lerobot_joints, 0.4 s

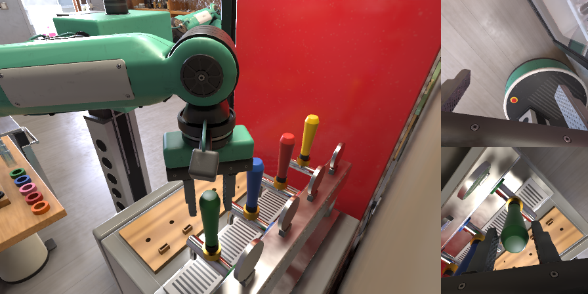R joints 108 56 -101 83 -81 95 -103, 640 -422 1154, 0 0 -100, -77 -63 0, 43. L joints 40 100 -92 130 -122 46 -109, 245 481 832, 1 -1 -100, 48 -88 1, 110. Torso joints 702. Base. Camera 780 -648 1431, -39 74 -55, 88 47 -1
{"right_j1.pos": 107.9, "right_j2.pos": 56.0, "right_j3.pos": -101.5, "right_j4.pos": 83.3, "right_j5.pos": -80.5, "right_j6.pos": 94.6, "right_j7.pos": -102.6, "right_grip.pos": 39, "left_j1.pos": 39.6, "left_j2.pos": 100.5, "left_j3.pos": -91.5, "left_j4.pos": 130.0, "left_j5.pos": -122.5, "left_j6.pos": 46.2, "left_j7.pos": -108.7, "left_grip.pos": 100, "t1.pos": 701.5, "forward.pos": 0.0, "left.pos": 0.0, "turn_left.pos": 0.0}

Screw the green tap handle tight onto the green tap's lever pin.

{"right_j1.pos": 106.3, "right_j2.pos": 56.2, "right_j3.pos": -99.1, "right_j4.pos": 83.4, "right_j5.pos": -81.7, "right_j6.pos": 95.6, "right_j7.pos": -147.5, "right_grip.pos": 39, "left_j1.pos": 39.5, "left_j2.pos": 100.4, "left_j3.pos": -91.6, "left_j4.pos": 129.9, "left_j5.pos": -122.6, "left_j6.pos": 46.2, "left_j7.pos": -108.6, "left_grip.pos": 100, "t1.pos": 702.1, "forward.pos": -0.1, "left.pos": 0.0, "turn_left.pos": 0.0}
